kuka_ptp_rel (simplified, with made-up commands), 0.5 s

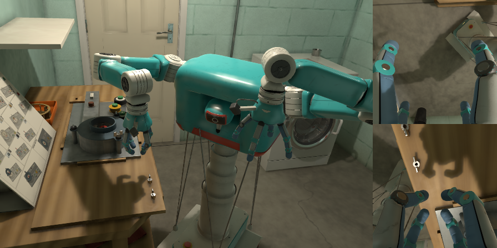R joints 99 37 -69 85 -80 97 -12, 488 -81 106, 0 0 -100, -16 -99 0, 30, tips 0 -22 123, 22 0 123, 0 22 123, -22 0 123. L joints 105 75 -65 110 -62 105 -27, 394 262 209, 0 0 -100, 0 -100 0, 126, tips 0 73 123, 73 0 123, 0 -73 123, -73 0 123. Torso joints 340. Base. Camera 1054 435 603, -75 -46 -47, -55 83 6

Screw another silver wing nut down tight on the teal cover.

R: PTP_REL {A1 -1.86, A2 -7.29, A3 0.45, A4 -6.42, A5 -3.92, A6 -0.58, A7 -59.54}
R: GRIP(30.1)
